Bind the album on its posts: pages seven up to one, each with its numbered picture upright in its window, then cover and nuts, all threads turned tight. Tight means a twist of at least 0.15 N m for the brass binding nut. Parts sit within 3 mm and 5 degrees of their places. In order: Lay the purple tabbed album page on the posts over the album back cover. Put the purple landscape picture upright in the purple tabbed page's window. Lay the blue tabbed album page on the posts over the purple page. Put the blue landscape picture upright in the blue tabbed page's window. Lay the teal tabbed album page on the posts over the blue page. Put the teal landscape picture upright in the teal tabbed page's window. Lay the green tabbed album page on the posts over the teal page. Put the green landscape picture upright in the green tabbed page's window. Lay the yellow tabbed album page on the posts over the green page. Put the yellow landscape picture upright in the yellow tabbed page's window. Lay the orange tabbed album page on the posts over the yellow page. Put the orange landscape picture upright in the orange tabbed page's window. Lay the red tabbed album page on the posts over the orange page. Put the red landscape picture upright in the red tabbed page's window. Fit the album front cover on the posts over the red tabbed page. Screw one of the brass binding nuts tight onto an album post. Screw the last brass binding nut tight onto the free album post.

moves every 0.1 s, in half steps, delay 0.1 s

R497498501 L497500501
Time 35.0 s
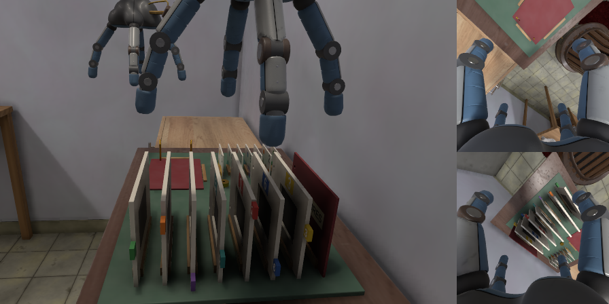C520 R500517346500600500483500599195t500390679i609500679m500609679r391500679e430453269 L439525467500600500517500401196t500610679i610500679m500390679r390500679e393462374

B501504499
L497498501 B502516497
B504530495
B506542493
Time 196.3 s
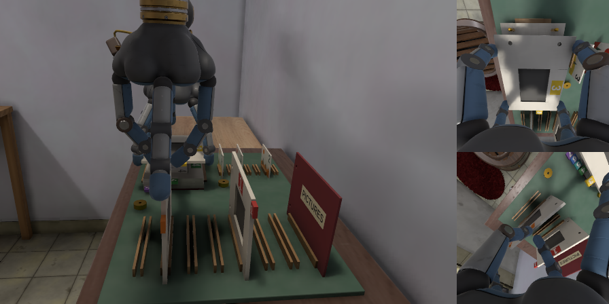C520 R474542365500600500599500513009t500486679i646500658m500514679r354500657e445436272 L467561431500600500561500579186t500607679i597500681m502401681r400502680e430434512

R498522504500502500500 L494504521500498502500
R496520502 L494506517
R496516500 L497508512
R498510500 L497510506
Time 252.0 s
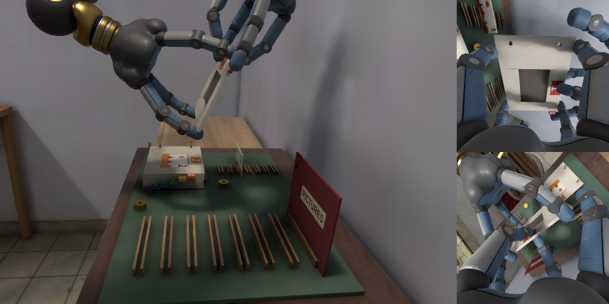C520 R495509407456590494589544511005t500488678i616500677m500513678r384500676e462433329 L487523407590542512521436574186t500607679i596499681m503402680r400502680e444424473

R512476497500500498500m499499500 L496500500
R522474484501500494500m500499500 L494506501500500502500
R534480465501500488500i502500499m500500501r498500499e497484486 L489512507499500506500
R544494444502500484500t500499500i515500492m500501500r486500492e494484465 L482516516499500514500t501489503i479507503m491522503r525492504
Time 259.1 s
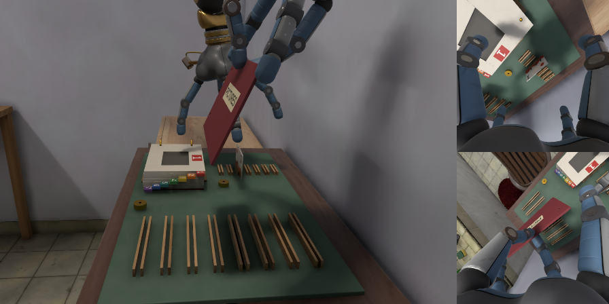C520 R501507368459591495590541511000t500492678i621500675m500509678r384500677e456428298 L499548443518598502488500599196t500618674i617500675m500382674r383500674e428428513

hold
R496498500500498502500
hold
hold
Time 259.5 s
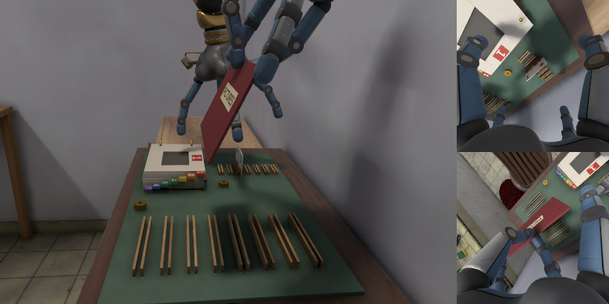C520 R501507368458591495590542512000t500492678i621500675m500509678r384500677e456429298 L499548443519598502487500599196t500618674i617500675m500382674r383500674e428428513

Lt500492504i496500502m500504502r504500502
Lt500459515i478499510m500520510r521499510
Lt500420515i452497516m499554517r549498516
Lt500393497i430495513m499574513r566497514
R498498500 Lt500396471i437496506m499565505r560497507
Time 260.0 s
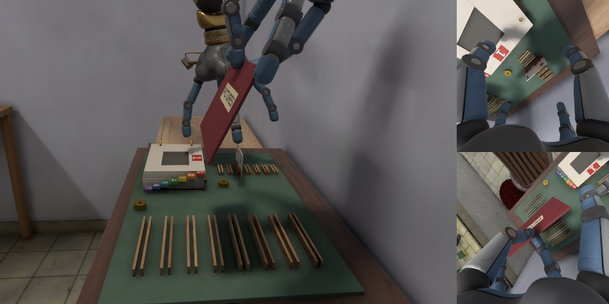C520 R501507368458591495590542512000t500492678i621500675m500509678r384500677e456429298 L499548443519598502487500599124t500558692i587498688m500415688r413499687e428428513

Lt500437473i460498500m500539499r537498501
Lr516499499
Lt500496497i493500498m500507499r507500498
Lt500504503i489501490m500515489r509501491
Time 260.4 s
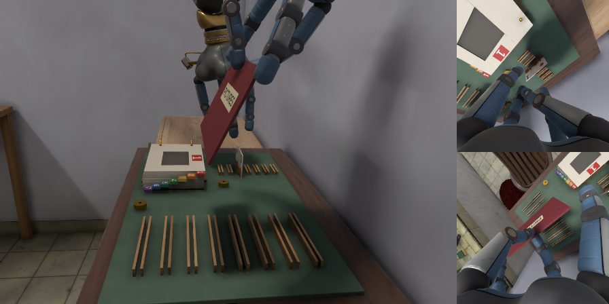C520 R501507368458591495590542512000t500492678i621500675m500509678r384500677e456429298 L499548443519598502487500599000t500476664i536495690m499466690r460496691e428428513

Lt500513509i493504470m500507471r510502471
Lt500516510i497504452m501498451r504503451
Lt500522514i511503455m501495455r496503456
Lt500522514m501501463r491501475
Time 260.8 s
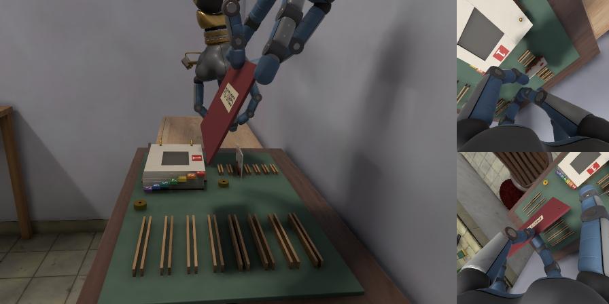C520 R501507368458591495590542512000t500492678i621500675m500509678r384500677e456429298 L499548443519598502487500599000t500483668i523499650m500467659r475499651e428428513

Rt500519487m501469477 Lt500511505m500496490
Lt500504502i503501497m500497496r495500496
Lm500499497r498500496
Lt500510504m500505502
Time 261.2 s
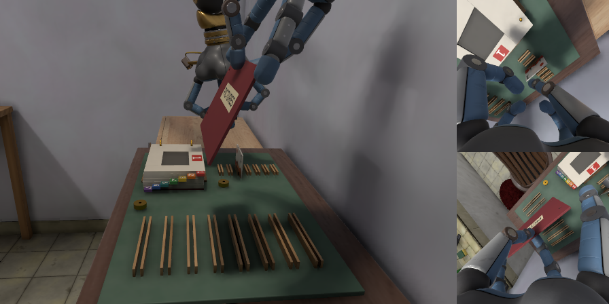C520 R501507368458591495590542512000t500492678i621500675m500509678r384500677e456429298 L499548443519598502487500599015t500500678i534500633m500466635r466500635e428428513

Lt500510504m500505502
Lt500510504
Lt500510503m500501503
Lt500510503
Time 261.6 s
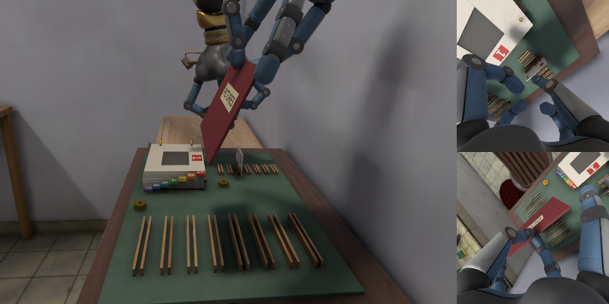C520 R501507368458591495590542512000t500492678i621500675m500509678r384500677e456429298 L499548443519598502487500599022t500511683i534500632m500470636r466500633e428428513

Lt500510503m500500504
Lt500510502m500500504
Lt500510502m500499504
Lt500510502m500499504
